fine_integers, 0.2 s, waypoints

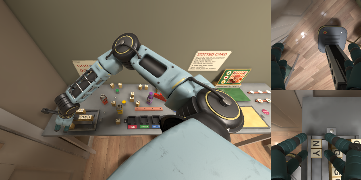R 521 52 64, 35 35 -87, 71 -70 0, 31, tips 19 -24 131, 19 24 131, -19 24 131, -19 -24 131. L 282 260 297, 0 0 -100, 0 -100 0, 112, tips 19 66 131, 19 -66 131, -19 -66 131, -19 66 131. Base. Head -46 50. Camera 107 -53 597, 45 -46 -77, -71 -70 0
52124,5158,6361,-26392,-11095,-6951,3096,1866,-2359,13136,1857,2357,13103,-1857,2370,13126,-1857,-2366,13098,28201,25951,29677,31398,9,-34,11170,1857,6606,13106,1857,-6612,13102,-1857,-6613,13102,-1857,6607,13105,0,0,0,-7942,8730

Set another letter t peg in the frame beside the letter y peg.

52099,2330,9361,-25891,-12831,-6223,3092,1866,-2365,13133,1857,2353,13092,-1857,2415,13136,-1857,-2317,13099,28205,25930,29679,31409,12,-4,11170,1857,6606,13106,1857,-6612,13102,-1857,-6613,13102,-1857,6607,13105,-39,0,1,-7934,8729
